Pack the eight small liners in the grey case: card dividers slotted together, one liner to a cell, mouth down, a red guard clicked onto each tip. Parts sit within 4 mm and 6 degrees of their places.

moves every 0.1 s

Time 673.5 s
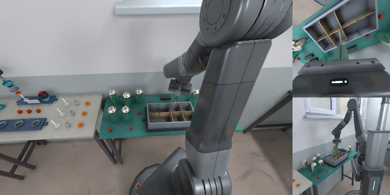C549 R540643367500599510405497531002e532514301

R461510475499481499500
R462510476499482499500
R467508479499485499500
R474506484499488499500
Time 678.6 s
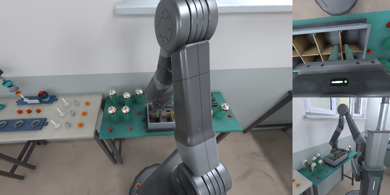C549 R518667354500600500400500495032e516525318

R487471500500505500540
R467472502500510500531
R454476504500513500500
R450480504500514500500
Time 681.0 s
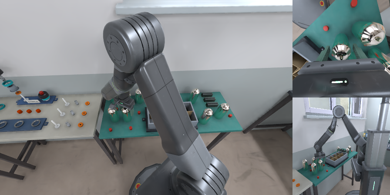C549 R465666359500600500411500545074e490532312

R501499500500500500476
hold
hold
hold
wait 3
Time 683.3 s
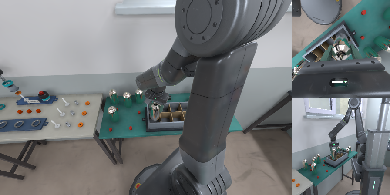C549 R509644349500600500411500545056e522512294

R501502499
R501515499
R501529499
R500538499
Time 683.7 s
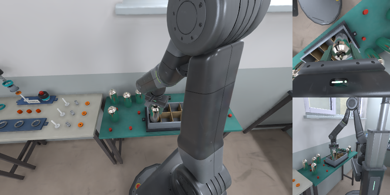C549 R509651349500600500411500545056e519515299

R500540499
R501529499
R501516499500500501519
R501506499
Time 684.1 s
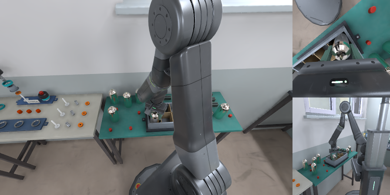C549 R509664349500600500411500545056e513521310

R501501500500500500500
hold
hold
hold
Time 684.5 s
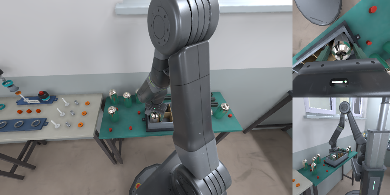C549 R509665349500600499411500545075e513522311

R501496499
R501483499
R499468500
R493459506
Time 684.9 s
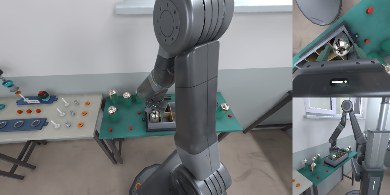C549 R509657349500600500411500545075e516518305

R485460513
R474473523
R464487531
R459498535
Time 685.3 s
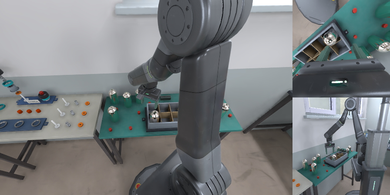C549 R500645357500600500411500545075e515516301

R459502535
R460503535
R460503535
R459504535
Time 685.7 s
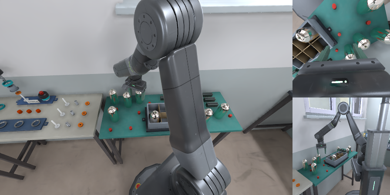C549 R480646375500600499411501545075e505525312

R460504534
R466505529
R474504522
R486502512
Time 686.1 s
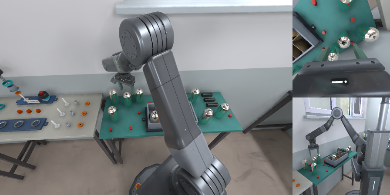C549 R464648388500600499411500545075e496535320

hold
hold
R502499499501500500500
hold
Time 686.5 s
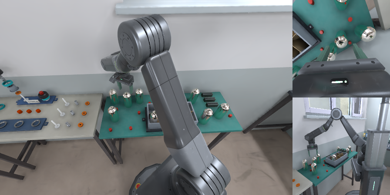C549 R463648389500600500411500545075e495535321

hold
R501511499
R501522499
R501531499
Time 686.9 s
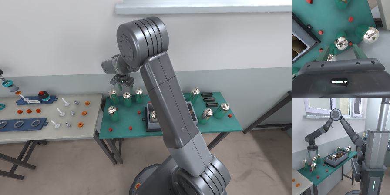C549 R463653389500600500411500545075e494537323

R501533499
R501528499
R501518499
R501508499
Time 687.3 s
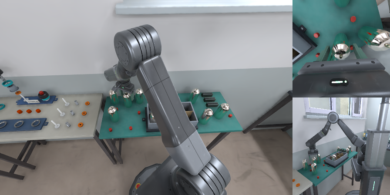C549 R463666389500600500411500545075e490543327

hold
hold
R501499500500500500476
hold
hold
